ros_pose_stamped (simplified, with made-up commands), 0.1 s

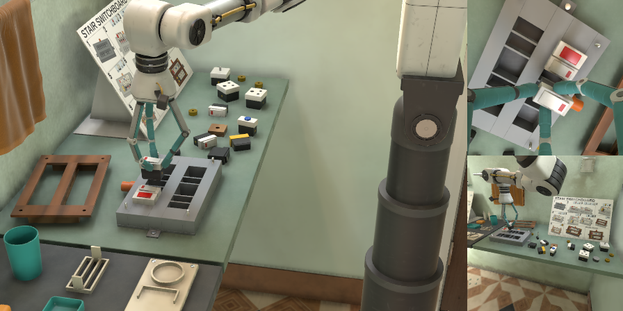R 496 -67 95, 2 -1 -100, 100 1 2, 21, tips 0 -15 198, 15 9 199, -15 9 199. Base. Camera 88 1057 779, 19 -85 -49, -98 -21 -1
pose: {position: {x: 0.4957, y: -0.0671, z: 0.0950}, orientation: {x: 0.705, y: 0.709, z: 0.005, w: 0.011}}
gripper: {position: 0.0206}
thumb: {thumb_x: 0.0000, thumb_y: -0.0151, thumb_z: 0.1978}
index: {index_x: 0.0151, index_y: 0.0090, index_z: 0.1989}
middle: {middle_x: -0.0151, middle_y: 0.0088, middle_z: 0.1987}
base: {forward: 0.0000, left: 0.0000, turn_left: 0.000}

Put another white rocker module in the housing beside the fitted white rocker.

pose: {position: {x: 0.4973, y: -0.0608, z: 0.0910}, orientation: {x: 0.705, y: 0.709, z: 0.009, w: 0.011}}
gripper: {position: 0.0059}
thumb: {thumb_x: 0.0000, thumb_y: -0.0029, thumb_z: 0.1937}
index: {index_x: -0.0058, index_y: -0.0013, index_z: 0.1909}
middle: {middle_x: 0.0058, middle_y: -0.0014, middle_z: 0.1907}
base: {forward: 0.0000, left: -0.0001, turn_left: 0.000}
